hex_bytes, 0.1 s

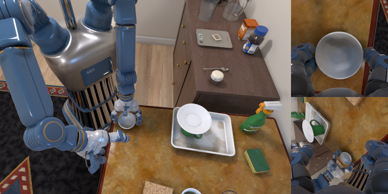R -75 596 225, 63 76 16, -71 65 -27, 87, tips 0 -55 116, 15 54 118, -16 54 117. L -42 785 431, 2 92 -40, -100 0 -5, 80, tips 0 52 116, 15 -51 118, -15 -51 118. Camera 1568, 5 81 58, 100 -6 0

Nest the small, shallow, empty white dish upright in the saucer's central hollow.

8008008008008008003D18008008008008008008008008008008008008008008007488007B480080083A80180083E800
